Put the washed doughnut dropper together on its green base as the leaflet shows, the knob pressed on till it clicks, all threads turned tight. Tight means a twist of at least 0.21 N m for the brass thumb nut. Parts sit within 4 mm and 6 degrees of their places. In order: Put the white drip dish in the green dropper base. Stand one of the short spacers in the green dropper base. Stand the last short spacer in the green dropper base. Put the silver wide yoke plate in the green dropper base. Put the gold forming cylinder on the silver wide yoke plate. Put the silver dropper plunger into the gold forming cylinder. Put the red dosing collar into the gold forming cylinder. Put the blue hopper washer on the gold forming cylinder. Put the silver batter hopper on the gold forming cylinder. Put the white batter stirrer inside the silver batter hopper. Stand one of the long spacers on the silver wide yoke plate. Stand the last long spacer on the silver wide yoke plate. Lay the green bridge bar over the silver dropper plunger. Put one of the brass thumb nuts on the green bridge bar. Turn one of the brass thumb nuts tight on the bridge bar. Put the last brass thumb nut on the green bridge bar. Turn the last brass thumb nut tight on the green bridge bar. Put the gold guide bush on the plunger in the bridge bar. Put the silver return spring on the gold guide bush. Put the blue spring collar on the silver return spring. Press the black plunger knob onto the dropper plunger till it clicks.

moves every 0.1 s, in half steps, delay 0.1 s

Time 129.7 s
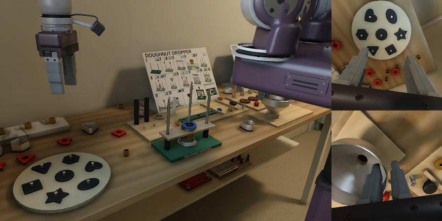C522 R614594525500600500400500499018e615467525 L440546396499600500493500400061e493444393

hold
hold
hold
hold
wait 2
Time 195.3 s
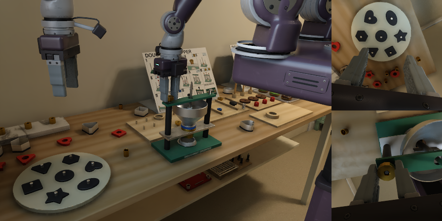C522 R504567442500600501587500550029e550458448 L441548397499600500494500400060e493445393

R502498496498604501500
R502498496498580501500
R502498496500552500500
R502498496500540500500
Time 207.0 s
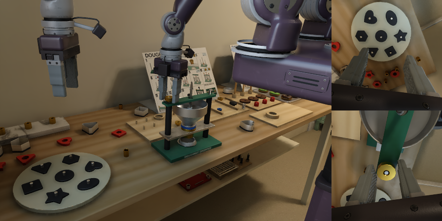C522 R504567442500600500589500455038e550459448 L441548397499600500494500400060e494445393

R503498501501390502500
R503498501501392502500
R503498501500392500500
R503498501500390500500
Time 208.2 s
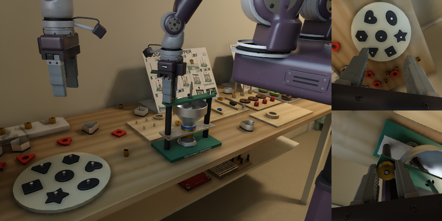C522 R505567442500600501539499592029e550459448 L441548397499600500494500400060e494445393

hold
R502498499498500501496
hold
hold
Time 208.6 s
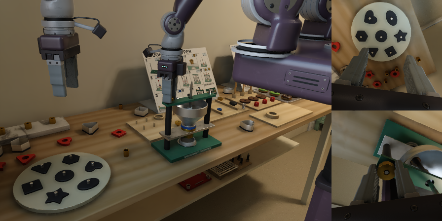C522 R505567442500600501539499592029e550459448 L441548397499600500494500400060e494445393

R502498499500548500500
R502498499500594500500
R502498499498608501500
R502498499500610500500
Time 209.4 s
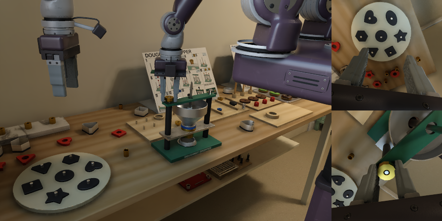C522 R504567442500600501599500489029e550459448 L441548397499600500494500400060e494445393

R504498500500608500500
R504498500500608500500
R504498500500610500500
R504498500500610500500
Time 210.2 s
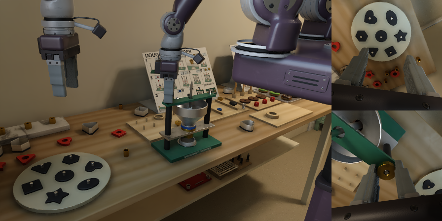C522 R504567442500600501479501402029e550459448 L441548397499600500494500400060e494445393

R505498497498608501500
R505498497500610500500
R505498497500610500500
R504498495498608501500
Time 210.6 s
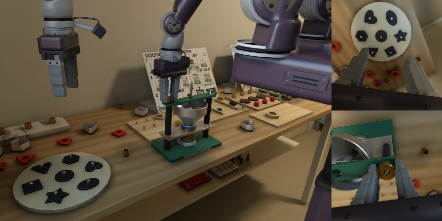C522 R504568442500600501413501450029e550459448 L441548397499600500494500400060e494445393

R504498495498608501500
R502498496498610501500
R502500496498610501500
R502500496498610501500
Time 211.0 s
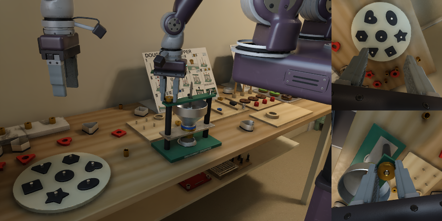C522 R505568442500600501405500530029e550459448 L441548397499600500494500400060e494445393

R502500496498608501500
R502500496498600501510
R502498496500564500508
hold
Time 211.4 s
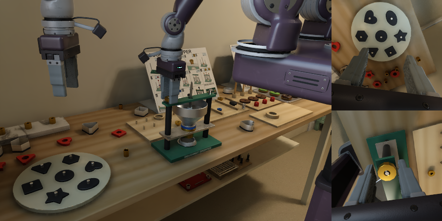C522 R505568442500600501452499588039e550459448 L441548397499600500494500400060e494445393

R503498501
hold
R504498502498500501500
R503498501498492501500
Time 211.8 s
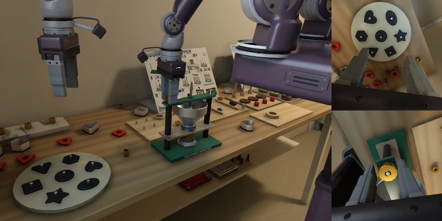C522 R504568442500600501455499589037e550459448 L441548397499600500494500400060e494445393

R502498499500454500500
R502498499500412500500
R503498501500394500500
R503498501500392500500
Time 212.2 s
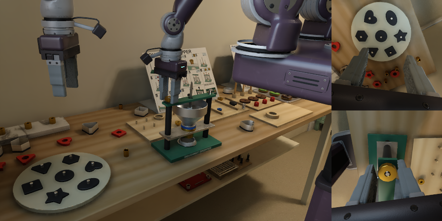C522 R504568442500600500421500561037e550459448 L441548397499600500494500400060e494445393

R504498500500392500500
R504498500500390500500
R503498501500390500500
R503498501498392501500
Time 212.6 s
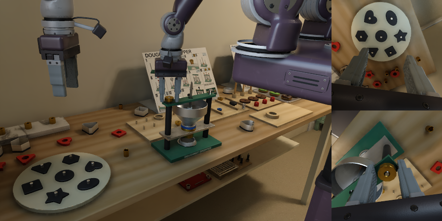C522 R505568442500600501402501482037e550459448 L441548397499600500494500400060e494445393

R503500501498392501500
R503498501501390502500
R503498501501392502500
R504498500500392500500
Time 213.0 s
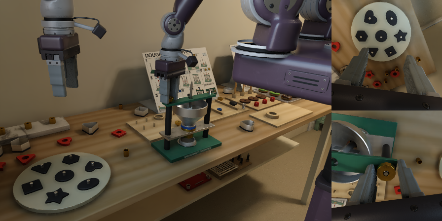C522 R504568442500600501447500415037e550459448 L441548397499600500494500400060e494445393

R504498500500390500500
R503498501500390500500
R503498501500392500500
R503498501501392502500
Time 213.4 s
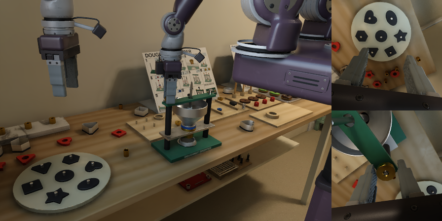C522 R505568442500600500527500404037e550459448 L441548397499600500494500400060e494445393

R503498501501390502500
R503498501500392500500
R502498499500392500500
R502498499501390502500
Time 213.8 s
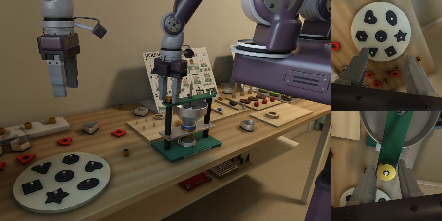C522 R504568442500600500589500455037e550459448 L441548397499600500494500400060e494445393

R504498500501390502500
R504498500501392502500
R503498501500392500500
R503498501500390500500
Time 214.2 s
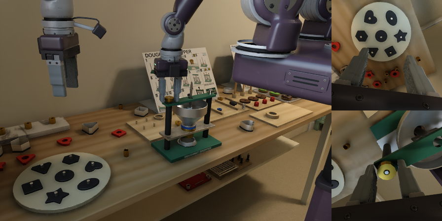C522 R505568442500600500593500536037e550459448 L441548397499600500494500400060e494445393

R503498501501390502500
R503498501501400502500
R503498501500438500500
hold
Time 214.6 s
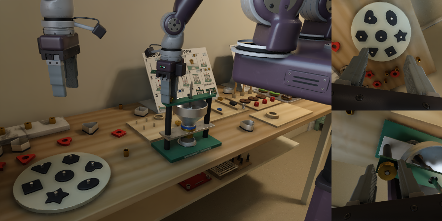C522 R504568442500600501543499590037e550459448 L441548397499600500494500400060e494445393

hold
R503498498500500500489
hold
hold
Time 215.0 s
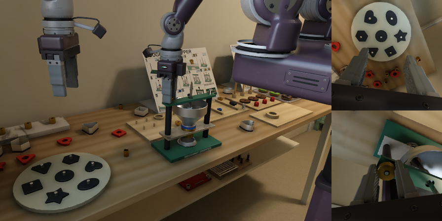C522 R505568442500600501539499592029e550459448 L441548397499600500494500400060e494445393

hold
R503498498498548501495
R503498498498594501500
R503500498500608500500
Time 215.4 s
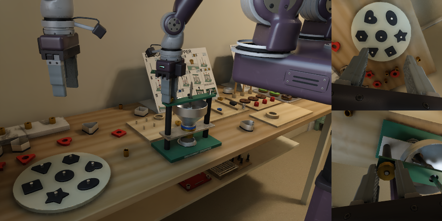C522 R505568442500600501560499580029e550459448 L441548397499600500494500400060e494445393

R503500498500610500500
R503500498500610500500
R503500498500612500500
R503498498500610500500
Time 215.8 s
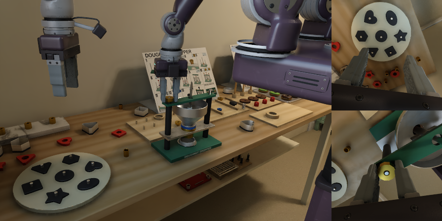C522 R504568442500600501599500510029e550459448 L441548397499600500494500400060e494445393

R503498498498610501500
R503498498498612501500
R503498498500610500500
R503498498500610500500
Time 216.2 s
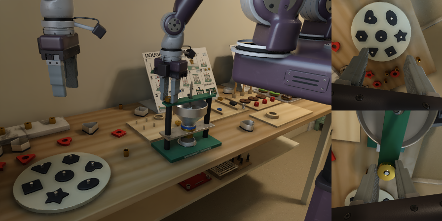C522 R504568442500600501574501433029e551459448 L441548397499600500494500400060e494445393

R503498498498612501500
R503498498498610501500
R503498498498610501500
R503498498499612498500
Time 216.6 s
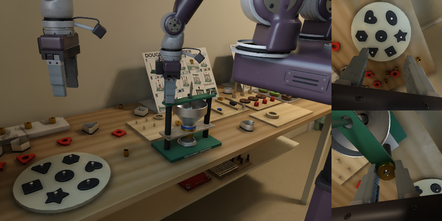C522 R504568442500600501501501400029e551459448 L441548397499600500494500400060e494445393

R503500498497612499500
R503500498498610501500
R503498498498610501500
R503498498500610500500
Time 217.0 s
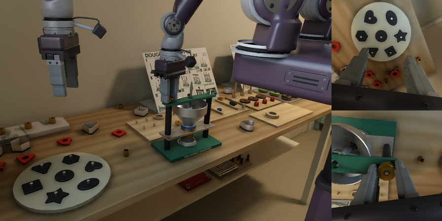C522 R504568442500600501427501432029e550460448 L441548397499600500494500400060e494445393

R503498498500612500500
R503498498498612501500
R503498498498610501500
R503498498500610500500
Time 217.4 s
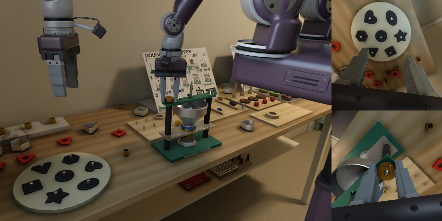C522 R504568442500600501400500509029e550460448 L441548397499600500494500400060e494445393

R503498498500612500500
R502498496500612500500
R502498496500604500510
R503498498498564501508
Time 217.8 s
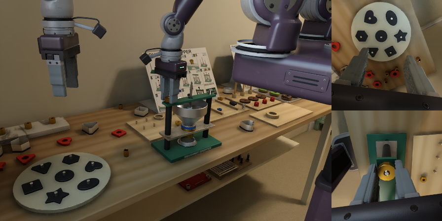C522 R505568442500600501439500580029e550460448 L441548397499600500494500400060e494445393

R503498498498522501500
hold
R503500501500492500500
R503500501501454502500
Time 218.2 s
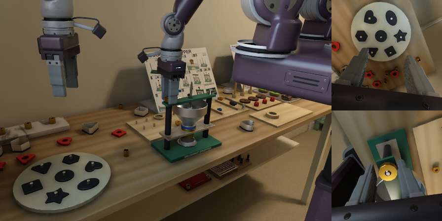C522 R505568442500600500455500589037e550460448 L441548396499600500494500400060e494445393

R503498501501414502500
R503498501500394500500
R503498501500390500500
R503498501500392500500
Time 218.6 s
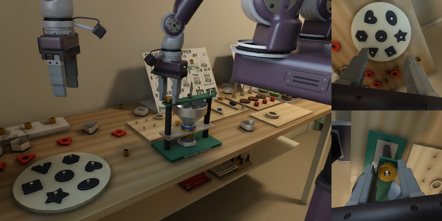C522 R504568442500600500410500543037e550460448 L441548397499600500494500400060e494445393

R504498500500392500500
R504498500500390500500
R503498501500390500500
R503498501500392500500
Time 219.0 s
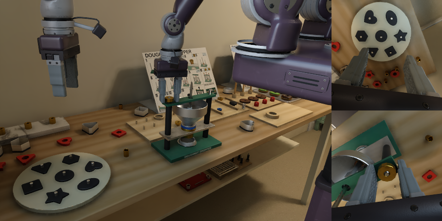C522 R505568442500600501407500462037e550460448 L441548397499600500494500400060e494445393

R502498499500392500500
R502498499500392500500
R503498501500390500500
R503498501501390502500e495496499 Le497504499
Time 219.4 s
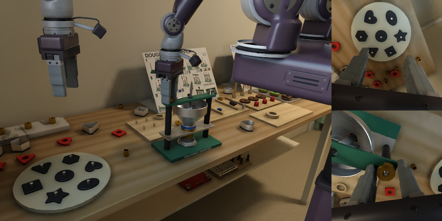C522 R504568442500600501465501406037e550460448 L441548397499600500494500400060e494445393

R503498501501392502500
R504498500500392500500
R504500500500392500500
R503498501500392500500
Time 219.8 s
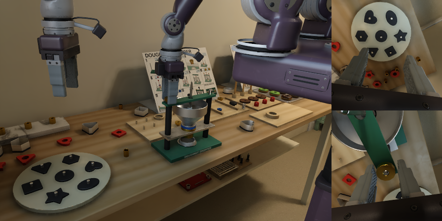C522 R504568442500600500546500411037e550459448 L441548397499600500494500400060e494445393

R503498501500390500500
R503498501500392500500
R503498501501392502500
R503498501501392502500
